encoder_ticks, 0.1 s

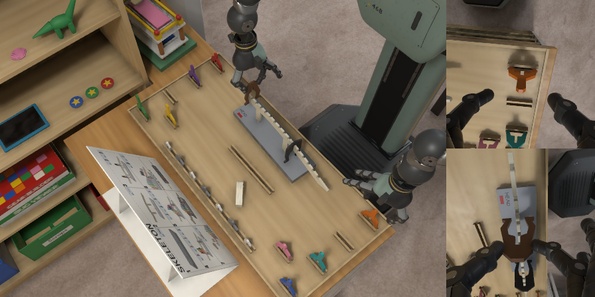R joints 121 43 -118 118 -65 20 -12, 472 -166 182, -1 17 -98, -100 5 2, 30, tips 0 -29 145, 23 78 145, 0 20 146, -23 79 145. L joints 117 65 -120 126 -75 3 59, 440 314 123, 9 -4 -100, 0 100 -4, 66, tips 0 43 145, 23 -102 130, 0 -41 147, -23 -102 129. Torso joints 684. Base. Camera 971 438 1258, -25 -40 -88, -79 61 -5
3426,2541,711,3393,1311,2277,1910,30,0,-29,145,23,78,145,0,20,146,-23,79,145,3375,2789,685,3476,1200,2078,2716,66,0,43,145,23,-102,130,0,-41,147,-23,-102,129,684,0,0,2048

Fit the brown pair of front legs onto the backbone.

3407,2539,687,3404,1340,2232,1914,16,0,-16,141,23,78,145,0,0,139,-23,79,145,3376,2789,685,3477,1200,2079,2717,67,0,43,145,23,-102,130,0,-41,147,-23,-103,129,684,0,0,2048
